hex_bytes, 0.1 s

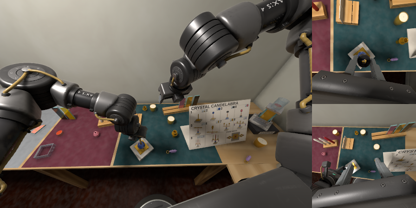R 56 304 362, -15 88 46, 95 0 31, 64. L -95 518 309, 6 94 33, 98 0 -18, 37. Base. Camera 1519, 0 68 73, 100 0 0

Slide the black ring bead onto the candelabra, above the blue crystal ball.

8008008008008008006AD7EA7FC8528047C5801B53800800800
